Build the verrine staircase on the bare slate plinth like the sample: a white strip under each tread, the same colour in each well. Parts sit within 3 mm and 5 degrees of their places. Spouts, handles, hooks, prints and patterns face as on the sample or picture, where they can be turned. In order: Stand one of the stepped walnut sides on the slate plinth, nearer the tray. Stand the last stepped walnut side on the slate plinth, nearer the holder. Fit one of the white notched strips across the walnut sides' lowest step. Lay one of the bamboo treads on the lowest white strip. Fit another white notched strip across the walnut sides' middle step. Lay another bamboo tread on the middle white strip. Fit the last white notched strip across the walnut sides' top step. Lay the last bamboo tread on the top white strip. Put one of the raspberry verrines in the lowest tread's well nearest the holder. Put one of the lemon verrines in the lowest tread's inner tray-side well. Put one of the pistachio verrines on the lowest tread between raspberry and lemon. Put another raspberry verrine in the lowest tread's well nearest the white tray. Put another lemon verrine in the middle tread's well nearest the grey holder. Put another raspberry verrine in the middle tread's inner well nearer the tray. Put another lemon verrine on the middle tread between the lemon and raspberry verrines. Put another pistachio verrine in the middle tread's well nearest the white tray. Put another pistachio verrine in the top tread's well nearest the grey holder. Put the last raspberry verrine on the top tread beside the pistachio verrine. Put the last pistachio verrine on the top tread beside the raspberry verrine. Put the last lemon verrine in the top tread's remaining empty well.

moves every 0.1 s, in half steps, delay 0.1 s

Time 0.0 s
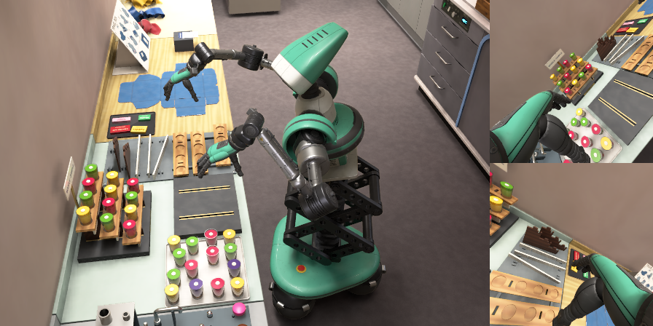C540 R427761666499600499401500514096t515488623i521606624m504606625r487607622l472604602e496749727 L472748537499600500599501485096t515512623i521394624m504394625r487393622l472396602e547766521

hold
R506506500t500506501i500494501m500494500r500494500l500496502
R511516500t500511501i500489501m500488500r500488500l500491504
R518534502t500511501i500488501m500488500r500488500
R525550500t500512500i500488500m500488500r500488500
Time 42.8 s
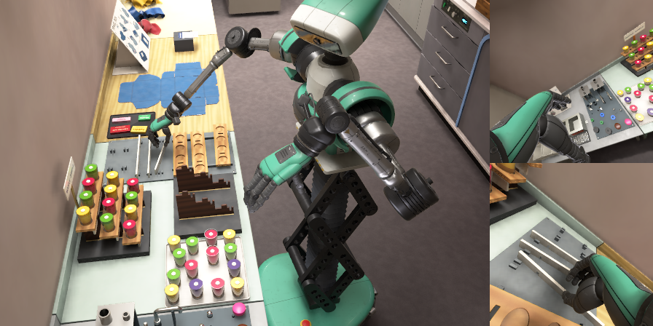C540 R401812657499600498400499495019t515530624i521563625m504564625r487565622l472566610e487709679 L509683439499600500596501526096t515512623i521394624m504394625r487393622l472396602e587697454

hold
hold
hold
R501512501
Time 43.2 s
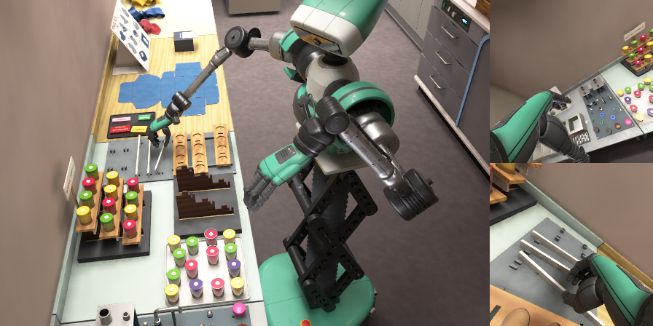C540 R401812658500600497400500495019t515530624i521563625m504564625r487565622l472566610e487708678 L509682439499600500596501526096t515512623i521394624m504394625r487393622l472396602e587697454

R501522501501498501500
R501532501
R501536499t500501500i500499500m500498500r500497500l500496500
R500528500t500503500i500496500m500495500r500495500l500494500
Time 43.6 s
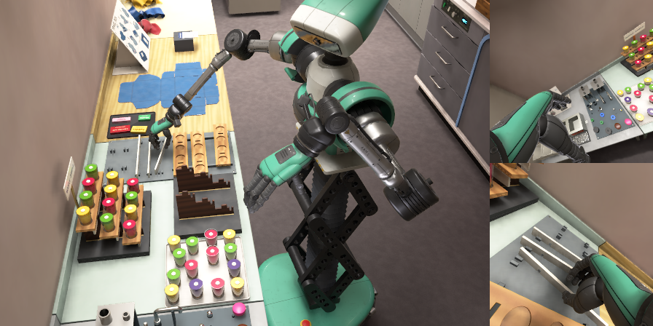C540 R402817658500600498400499494019t515530624i521563625m504564625r487565622l472566610e486712676 L509682439499600500596501526096t515512623i521394624m504394625r487393622l472396602e587697454

R499516499r500495500l500494500
R500508500t500503500i500496500m500495500r500495500l501494500
Rt500503500i500496500m500495500r500495500l501494500
Ri500496500m500495500r500495500l500494500
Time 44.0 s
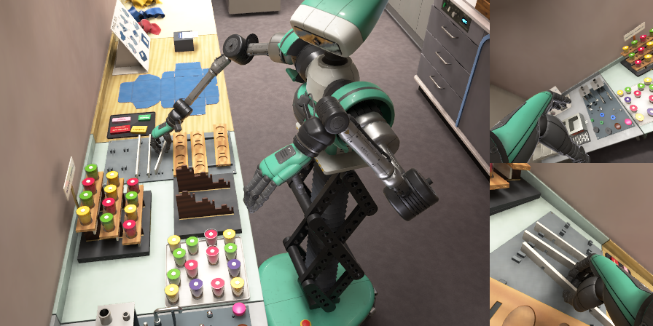C540 R402820658499600498400499494010t515533624i521559625m504558625r487559622l472559610e485714674 L509682439499600500596501526096t515512623i521394624m504394625r487393622l472396602e587697454

Rt500503500i500496500m500495500r500494500l500495499
Rt500503500i500496500m500495500r500495500
Rt500501500i500495500
Rt500503499i500499499m500500499r500497500l500498500
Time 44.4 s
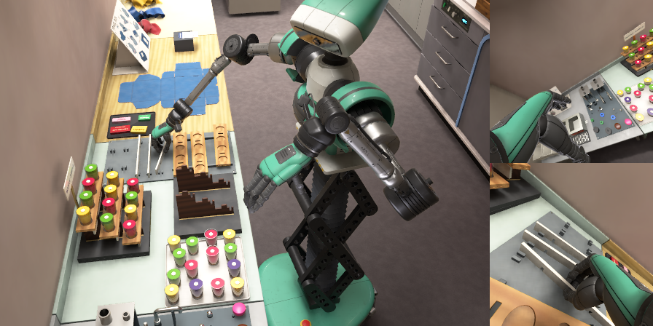C540 R402820658499600498400499494004t515535624i521555626m504553626r487552622l473553609e485714674 L509682439499600500596501526096t515512623i521394624m504394625r487393622l472396602e587697454

Rt501509497i499497498m501499498
Rt501514495i499495497m501498498
hold
R500490500i500493497r501498499
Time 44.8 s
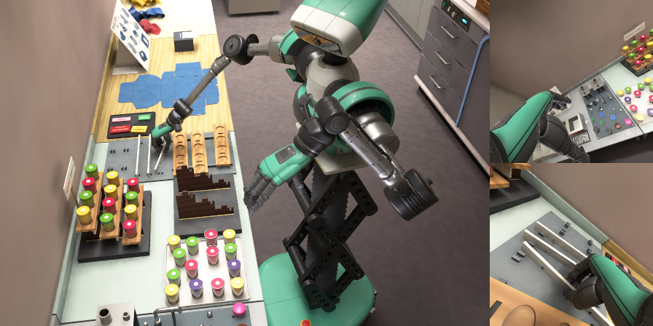C540 R402820658499600498400499494002t516537623i521555625m504553625r487550622l472551609e485714674 L509682439499600500596501526096t515512623i521394624m504394625r487393622l472396602e587697454

R500472500m500496499r501497498
R500468500
R500480497r500498499
R507478482500498500500
